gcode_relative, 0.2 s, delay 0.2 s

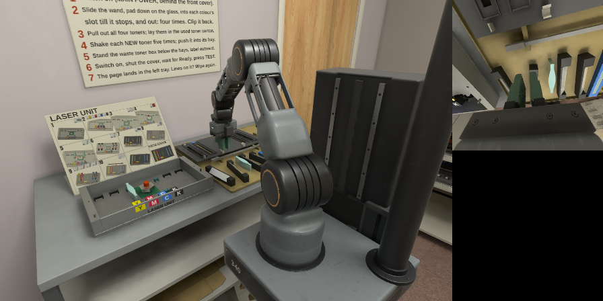R -83 -494 95, 0 0 -100, -100 0 0, 12. Base. Camera 428 312 495, -50 -77 -40, -83 55 -4

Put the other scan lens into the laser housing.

G91 G1 X-10.6 Y-0.7 Z-20.1
